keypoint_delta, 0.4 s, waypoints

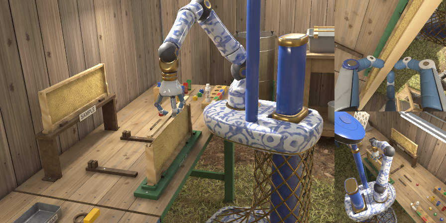R -11 526 1375, 0 100 0, 94 -1 -35, 21, tips 0 -22 132, 15 9 131, -13 9 132. Base. Camera 726, -2 35 94, 100 6 0

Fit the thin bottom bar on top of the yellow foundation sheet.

R498509502511500488485500498t500504498i500497499m501498499 B500500500
